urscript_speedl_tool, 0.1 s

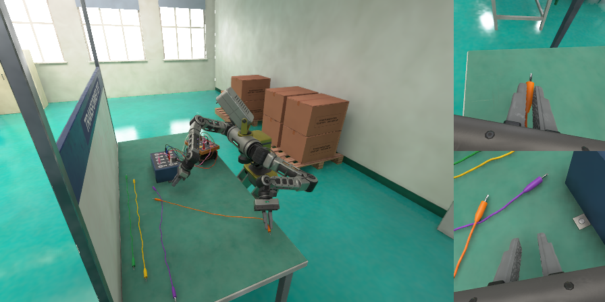R -309 807 1137, -59 80 -11, -19 0 98, 24. L 201 768 754, 6 64 -77, -100 0 -7, 10. Base. Camera 858, 1 46 89, 100 -2 0

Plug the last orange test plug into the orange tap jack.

speedl(in_tool([0.088, -0.165, -0.038, 0.24, 0.13, -0.29]), a=5) # right
rq_move(199) # right
speedl(in_tool([0.000, 0.000, 0.000, 0.00, 0.00, 0.00]), a=5) # left
rq_move(255) # left
set_base([0.000, 0.000, 0.00])
